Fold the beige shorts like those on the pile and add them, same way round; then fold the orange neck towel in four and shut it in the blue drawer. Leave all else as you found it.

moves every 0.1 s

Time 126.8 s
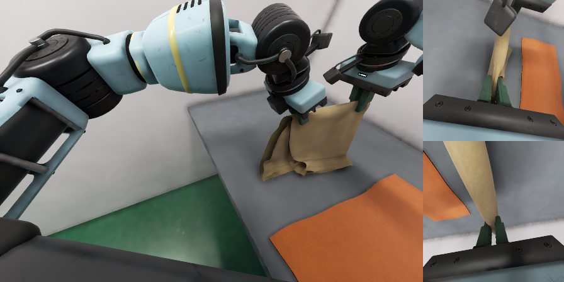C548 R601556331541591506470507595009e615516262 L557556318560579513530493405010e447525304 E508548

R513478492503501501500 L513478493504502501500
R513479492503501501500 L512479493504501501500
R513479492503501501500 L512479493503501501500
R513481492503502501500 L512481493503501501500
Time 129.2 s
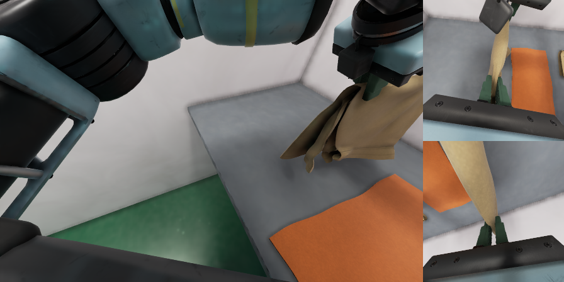C548 R616534321538591515475494597009e625510247 L572534309558579520524506403010e466510294 E508548

hold
hold
hold
hold
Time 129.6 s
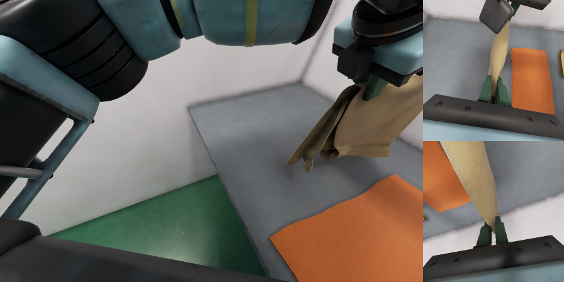C548 R616534321538591515475494597009e625510247 L572534309558579520524506403010e466510294 E508548

hold
hold
hold
hold
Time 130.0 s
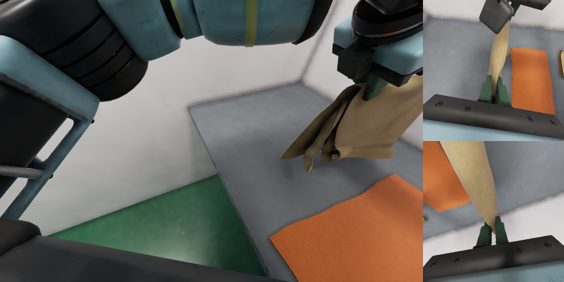C548 R616534321538591515475494597009e625510247 L572534309558579520524506403010e466510294 E508548

hold
hold
hold
hold
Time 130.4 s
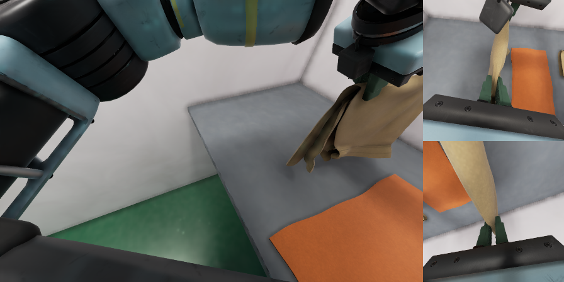C548 R616534321538591515475494597009e625510247 L572534309558579520524506403010e466510294 E508548

hold
hold
hold
hold
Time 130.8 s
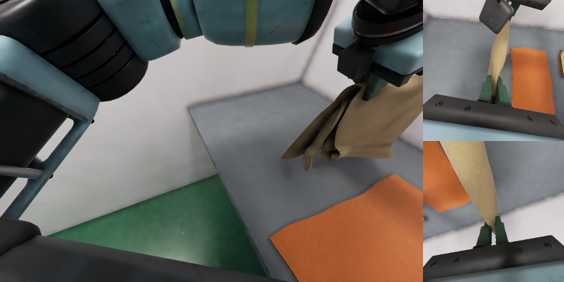C548 R616534321538591515475494597009e625510247 L572534309558579520524506403010e466510294 E508548

hold
hold
hold
hold
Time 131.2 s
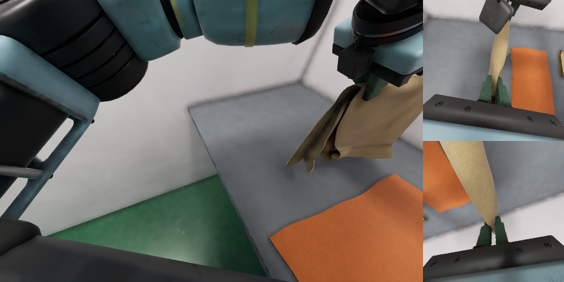C548 R616534321538591515475494597009e625510247 L572534309558579520524506403010e466510294 E508548

hold
hold
hold
hold
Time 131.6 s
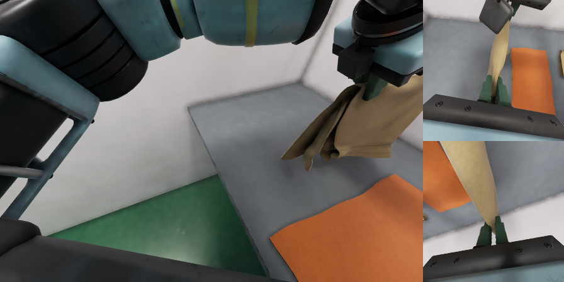C548 R616534321538591515475494597009e625510247 L572534309558579520524506403010e466510294 E508548

hold
hold
hold
hold
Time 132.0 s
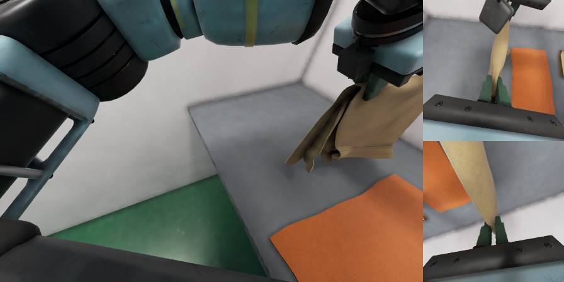C548 R616534321538591515475494597009e625510247 L572534309558579520524506403010e466510294 E508548

hold
hold
hold
hold
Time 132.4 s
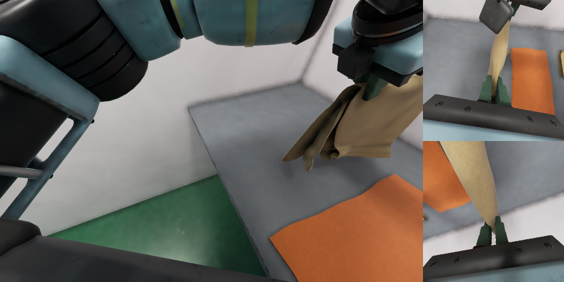C548 R616534321538591515475494597009e625510247 L572534309558579520524506403010e466510294 E508548

hold
hold
E497500
E478500
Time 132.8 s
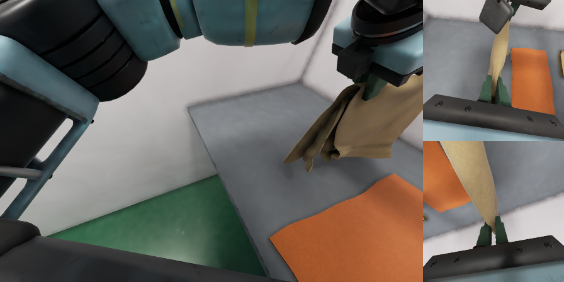C548 R615534322537591516474494596009e625510248 L571534310557579520525506403010e465510294 E508548

E448500
E417500
E400500
E402500
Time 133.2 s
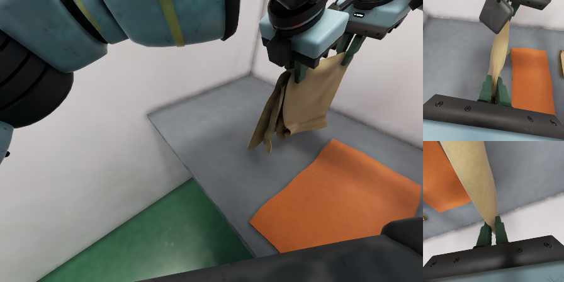C548 R578534355530591527444494583009e612510288 L541534329548579538555506417010e446510279 E488548

E426500
hold
hold
hold
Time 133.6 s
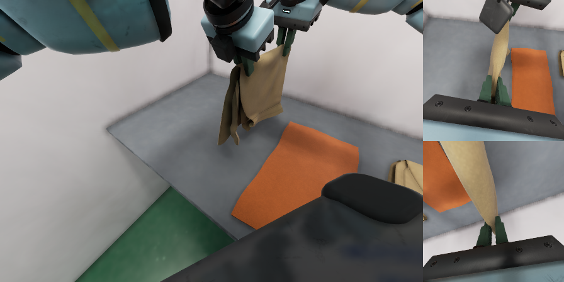C548 R552534368524591533429494570009e598510309 L520534335539579546571506430010e437510267 E477548

hold
hold
hold
hold
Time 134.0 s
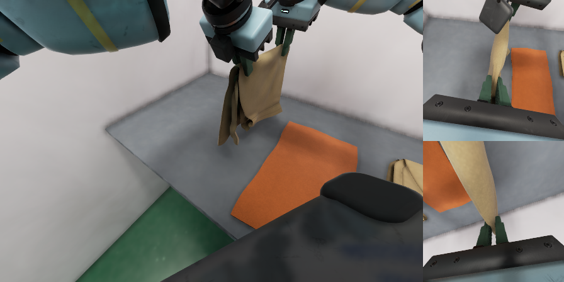C548 R552534368524591533429494570009e598510309 L520534335539579547571506430010e437510267 E477548

B500500499
B501501494
B503503487
B505504479
